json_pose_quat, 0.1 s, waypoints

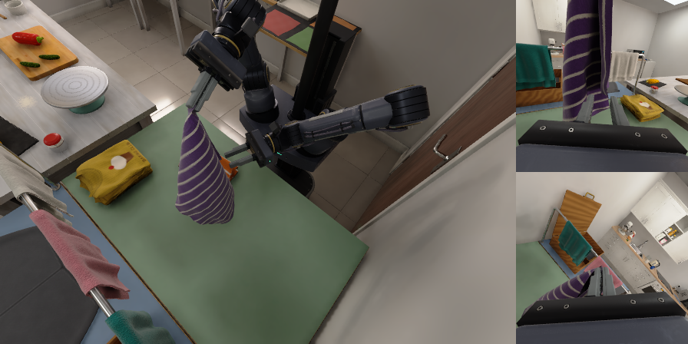R 568 60 1402, 91 25 -34, 42 -59 69, 2. L 480 61 1115, 91 -40 -10, -41 -91 0, 29. Base. Camera 773 366 1747, -43 -29 -86, -65 75 7
{"right": {"position": [0.568, 0.060, 1.402], "rotation": [0.156, 0.699, 0.426, 0.553], "gripper": 0.002}, "left": {"position": [0.480, 0.061, 1.115], "rotation": [0.141, 0.726, -0.153, 0.655], "gripper": 0.029}, "base": [0.000, 0.000, 0.000]}

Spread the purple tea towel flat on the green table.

{"right": {"position": [0.567, 0.059, 1.402], "rotation": [0.156, 0.698, 0.426, 0.553], "gripper": 0.000}, "left": {"position": [0.476, 0.048, 1.124], "rotation": [0.103, 0.729, -0.113, 0.667], "gripper": 0.033}, "base": [0.000, 0.000, 0.001]}
